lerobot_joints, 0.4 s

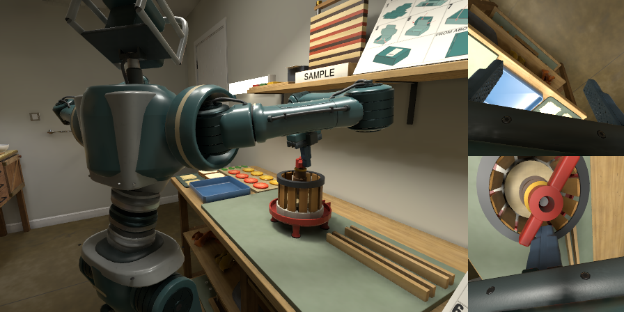R joints 104 62 -97 112 -93 87 -13, 461 -293 263, 21 -6 -98, 86 -45 21, 0. L joints 148 84 -120 125 -68 110 -137, 302 358 354, 0 0 -100, 0 100 0, 110. Torso joints 489. Base. Camera -351 -561 461, 80 56 -20, 57 -82 -2
{"right_j1.pos": 104.1, "right_j2.pos": 62.1, "right_j3.pos": -97.3, "right_j4.pos": 111.8, "right_j5.pos": -93.4, "right_j6.pos": 87.5, "right_j7.pos": -13.0, "right_grip.pos": 0, "left_j1.pos": 148.4, "left_j2.pos": 84.0, "left_j3.pos": -119.6, "left_j4.pos": 124.5, "left_j5.pos": -68.4, "left_j6.pos": 110.0, "left_j7.pos": -137.0, "left_grip.pos": 100, "t1.pos": 489.1, "forward.pos": 0.0, "left.pos": 0.0, "turn_left.pos": 0.0}

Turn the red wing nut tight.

{"right_j1.pos": 104.2, "right_j2.pos": 50.4, "right_j3.pos": -98.5, "right_j4.pos": 108.9, "right_j5.pos": -92.1, "right_j6.pos": 86.4, "right_j7.pos": -20.1, "right_grip.pos": 1, "left_j1.pos": 148.4, "left_j2.pos": 83.9, "left_j3.pos": -119.6, "left_j4.pos": 124.6, "left_j5.pos": -68.4, "left_j6.pos": 109.9, "left_j7.pos": -136.9, "left_grip.pos": 100, "t1.pos": 489.8, "forward.pos": 0.0, "left.pos": 0.2, "turn_left.pos": 0.0}
